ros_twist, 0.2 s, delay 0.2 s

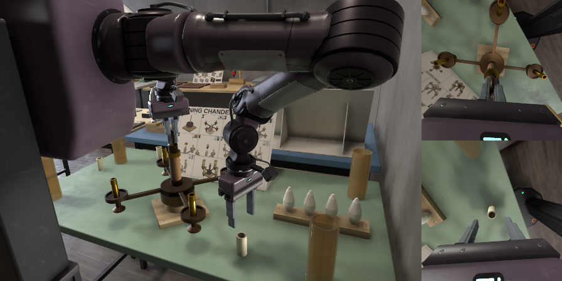R 219 -330 896, 0 -1 -100, -92 40 0, 61. L 348 -77 1033, 0 0 -100, -69 72 0, 7. Base. Camera -360 -500 1308, 87 36 -33, 37 -93 -5

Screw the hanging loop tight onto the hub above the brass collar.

right_twist: {linear: {x: 0.000, y: 0.000, z: 0.000}, angular: {x: 0.00, y: 0.00, z: 0.00}}
right_gripper: {position: 0.061}
left_twist: {linear: {x: -0.002, y: 0.001, z: 0.002}, angular: {x: 0.01, y: 0.00, z: -1.84}}
left_gripper: {position: 0.000}
cmd_vel: {linear: {x: 0.000, y: 0.000}, angular: {z: 0.00}}
